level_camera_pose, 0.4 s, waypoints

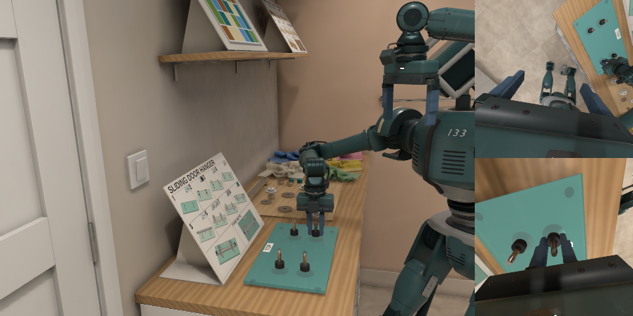R 223 533 1206, 1 100 -2, 95 -1 -32, 24. L 370 136 896, 0 100 0, -40 0 92, 110. Base. Camera 570, -1 23 97, 100 5 0
R556633551501600498595499468024 L593534474500600500460500592110 B500500500

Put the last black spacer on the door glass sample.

R556633551501600498595499468035
